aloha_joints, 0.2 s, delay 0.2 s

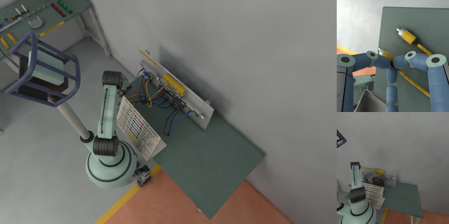R joints -42 56 100 43 44 29, 215 400 789, -53 24 -82, 75 -33 -58, 7, tips 0 -14 130, 9 4 132, -10 4 132. Torso joints 304. Base. Camera 39 -494 2278, 28 32 -90, 73 -68 -2
[-0.736, 0.975, 1.745, 0.747, 0.766, 0.502, 0.05, 0.000, -0.014, 0.130, 0.009, 0.004, 0.132, -0.010, 0.004, 0.132, 0.304, 0.000, 0.000, 0.000]

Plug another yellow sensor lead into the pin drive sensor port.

[-0.736, 0.967, 1.748, 0.744, 0.771, 0.507, 0.00, 0.000, -0.011, 0.130, 0.000, 0.001, 0.128, -0.001, 0.000, 0.128, 0.304, 0.000, 0.000, 0.000]
